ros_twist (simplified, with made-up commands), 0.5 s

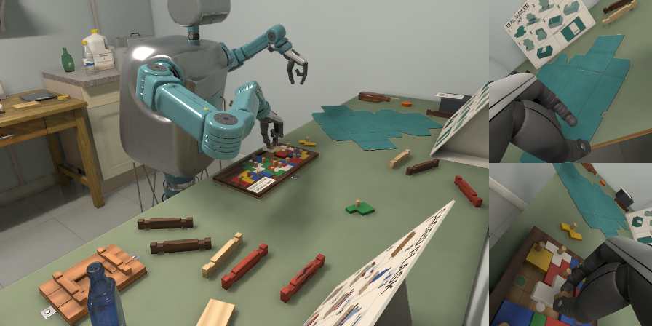R 381 -4 853, 1 0 -100, 55 84 1, 2, tips 15 34 125, 16 58 125, 7 44 69. L 381 440 974, 0 0 -100, -100 0 0, 12, tips 15 -27 125, 15 -66 126, 6 -44 74. Base. Camera 657 -1071 1310, -30 85 -43, 95 32 -3

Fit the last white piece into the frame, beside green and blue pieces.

right_twist: {linear: {x: -0.002, y: 0.002, z: -0.041}, angular: {x: 0.00, y: 0.00, z: 0.00}}
right_gripper: {position: 0.000}
right_thumb: {thumb_x: 0.000, thumb_y: 0.000, thumb_z: 0.000}
right_index: {index_x: 0.000, index_y: 0.000, index_z: 0.000}
right_middle: {middle_x: 0.000, middle_y: 0.000, middle_z: 0.000}
left_twist: {linear: {x: 0.000, y: 0.000, z: 0.000}, angular: {x: 0.00, y: 0.00, z: 0.00}}
left_gripper: {position: 0.013}
left_thumb: {thumb_x: 0.000, thumb_y: 0.000, thumb_z: 0.000}
left_index: {index_x: 0.000, index_y: 0.000, index_z: 0.000}
left_middle: {middle_x: 0.000, middle_y: 0.000, middle_z: 0.000}
cmd_vel: {linear: {x: 0.000, y: 0.000}, angular: {z: 0.000}}
